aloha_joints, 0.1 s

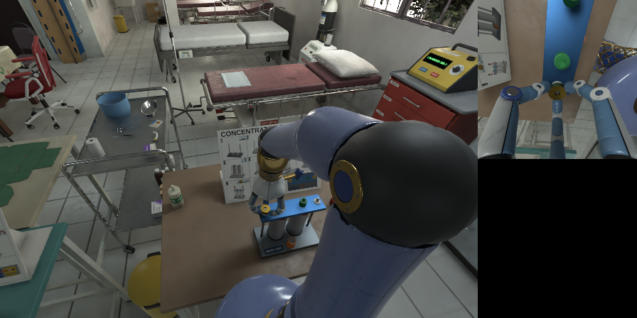R joints 57 3 52 128 -3 51 -161, 374 -32 198, -1 0 -100, -93 37 1, 26, tips 0 -21 146, 17 11 146, -19 11 146. Torso joints 582. Base. Camera 20 133 761, 71 -16 -69, -23 -97 0
[0.987, 0.046, 0.903, 2.235, -0.047, 0.890, -2.811, 0.18, 0.000, -0.021, 0.146, 0.017, 0.011, 0.146, -0.019, 0.011, 0.146, 0.582, 0.000, 0.000, 0.000]

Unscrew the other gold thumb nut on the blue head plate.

[0.986, 0.033, 0.895, 2.241, -0.036, 0.882, -2.764, 0.20, 0.000, -0.023, 0.146, 0.019, 0.011, 0.146, -0.020, 0.012, 0.146, 0.582, 0.000, 0.000, 0.000]
